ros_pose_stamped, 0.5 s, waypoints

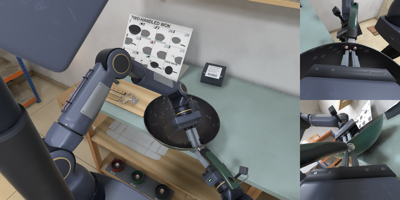R 424 -128 55, 48 87 10, 77 -37 -52, 7. L 446 -104 67, -50 -67 -55, -80 60 0, 8. Base. Camera -70 -199 746, 64 38 -67, 51 -86 0
right_pose: {position: {x: 0.4237, y: -0.1282, z: 0.0549}, orientation: {x: -0.650, y: -0.170, z: -0.512, w: 0.536}}
right_gripper: {position: 0.0072}
left_pose: {position: {x: 0.4463, y: -0.1043, z: 0.0673}, orientation: {x: 0.393, y: -0.788, z: 0.212, w: 0.423}}
left_gripper: {position: 0.0079}
base: {forward: 0.0000, left: 0.0000, turn_left: 0.000}

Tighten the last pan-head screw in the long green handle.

right_pose: {position: {x: 0.4262, y: -0.1243, z: 0.0565}, orientation: {x: -0.643, y: -0.222, z: -0.573, w: 0.457}}
right_gripper: {position: 0.0045}
left_pose: {position: {x: 0.4436, y: -0.1091, z: 0.0655}, orientation: {x: 0.278, y: -0.831, z: 0.305, w: 0.373}}
left_gripper: {position: 0.0037}
